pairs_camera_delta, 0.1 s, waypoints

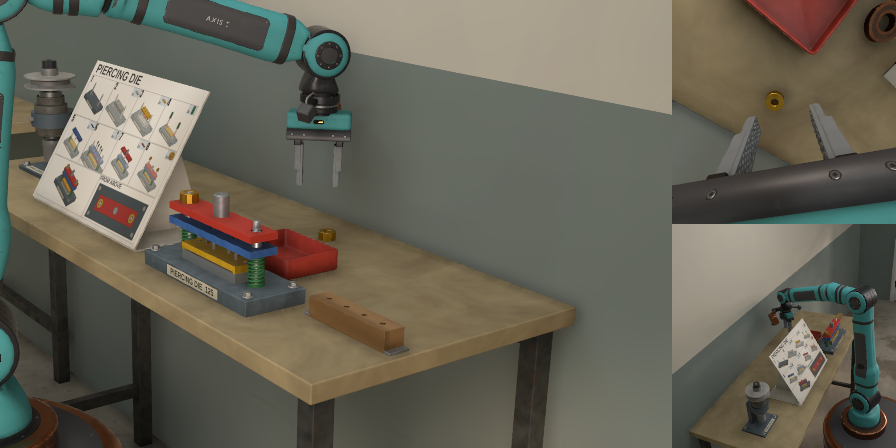R -32 -80 1977, -3 96 28, -100 -4 3, 53. Base. Camera 590, 3 -96 -28

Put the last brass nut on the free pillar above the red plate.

position x=+11 y=+16 z=+14 rotation rx=+0.5 ry=-7.1 rz=-2.0 | base forward=+0 left=+0 turn_left=+0.0
